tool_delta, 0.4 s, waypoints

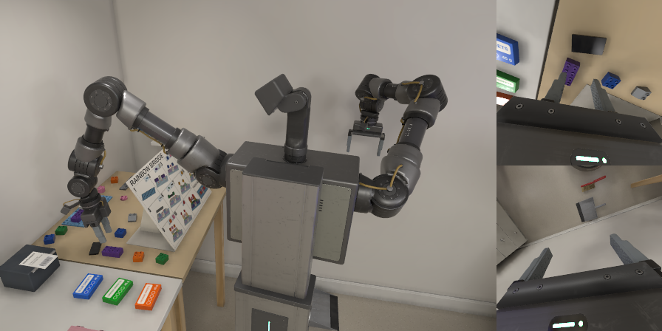R 488 585 1316, 0 100 0, -95 0 30, 110. L -489 765 973, 18 98 -1, -3 1 100, 47. Base. Camera 833, 1 45 89, 100 -1 0

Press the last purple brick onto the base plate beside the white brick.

R500500500 L483478519502497521501 B500500500
